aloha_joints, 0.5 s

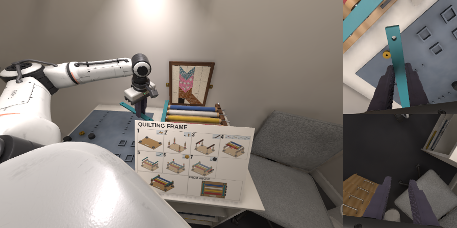R joints 134 78 -101 118 -65 114 -97, 319 -362 324, 1 0 -100, 61 79 1, 34. L joints 110 81 -106 113 82 -100 123, 379 466 176, -1 26 -97, -100 -3 0, 21. Torso joints 393. Base. Head 40 40. Camera 135 54 552, 58 49 -64, 64 -76 0
[1.913, 1.405, -1.855, 1.976, 1.427, -1.746, 2.146, 0.16, 2.343, 1.363, -1.756, 2.065, -1.140, 1.982, -1.701, 0.27, 0.393, 0.000, 0.000, 0.000, 0.700, 0.700]

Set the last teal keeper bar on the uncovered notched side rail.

[1.914, 1.415, -1.853, 1.982, 1.424, -1.746, 2.142, 0.00, 2.339, 1.357, -1.757, 2.063, -1.141, 1.979, -1.698, 0.27, 0.393, 0.000, 0.000, -0.032, 0.700, 0.700]
